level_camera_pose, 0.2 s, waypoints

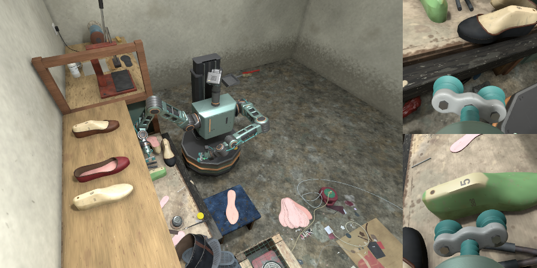R -365 1197 932, 33 60 -72, -91 1 -41, 40. L -24 1180 948, -81 58 14, 17 -1 99, 40. Camera 1720, -1 71 71, 100 1 0
R409799483533560428409501459040 L494795487419558514517499599040

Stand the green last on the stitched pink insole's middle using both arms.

R409802480533560428409501459000 L494795487420558514517500599040
